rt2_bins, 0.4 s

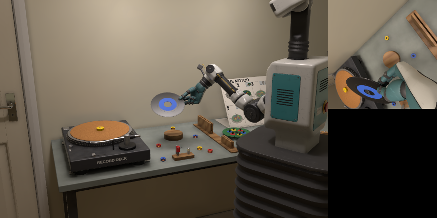R 662 -217 229, 41 88 -24, 30 -38 -87, 0, tips 15 42 124, 23 52 126, 7 52 124, -10 43 56, -22 41 51. Base. Camera -425 1193 716, 62 -73 -29, -76 -65 -1

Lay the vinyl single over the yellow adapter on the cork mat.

0 126 127 130 128 127 128 255 128 128 128 128 128 128 128 128 128 128 128 128 128 128 128 139 137 128
